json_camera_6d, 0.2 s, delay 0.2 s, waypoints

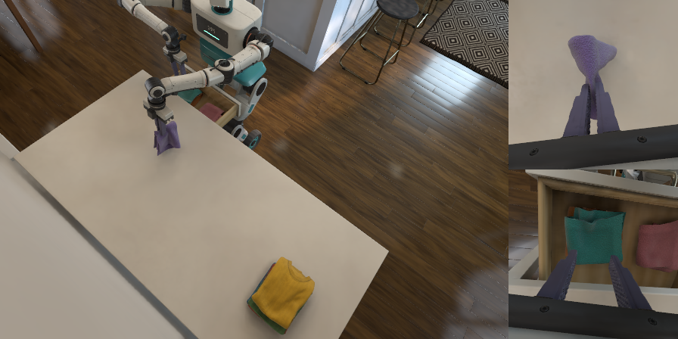R -407 -514 1699, -2 53 85, 77 55 -33, 53. L -416 -172 1385, -15 54 83, 78 58 -24, 9. Base. Camera 2128, 9 -47 -88
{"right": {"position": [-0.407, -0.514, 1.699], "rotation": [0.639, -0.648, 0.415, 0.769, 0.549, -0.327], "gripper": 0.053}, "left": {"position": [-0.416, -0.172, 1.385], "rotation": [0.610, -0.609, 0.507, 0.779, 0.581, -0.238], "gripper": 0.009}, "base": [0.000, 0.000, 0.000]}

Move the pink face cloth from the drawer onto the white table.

{"right": {"position": [-0.393, -0.509, 1.676], "rotation": [0.639, -0.649, 0.412, 0.767, 0.576, -0.282], "gripper": 0.053}, "left": {"position": [-0.416, -0.172, 1.385], "rotation": [0.610, -0.610, 0.507, 0.778, 0.582, -0.237], "gripper": 0.005}, "base": [0.000, 0.000, 0.000]}
